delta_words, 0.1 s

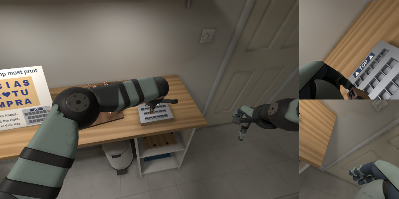R 315 394 282, 0 100 0, 29 0 96, 81, tips 13 -10 103, 18 89 104, 3 90 105, -11 90 102. L 9 491 458, 0 100 0, 21 0 -98, 5, tips 13 -27 104, 13 -51 105, 5 -38 53, -8 -36 46. Base. Head -4 43. Camera 597, 0 68 73, 100 0 0

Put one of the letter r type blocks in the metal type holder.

R right 0 L left 2 down 13 away 1 tipaway 1 close 5t501487496i502513496m500501501r500500500
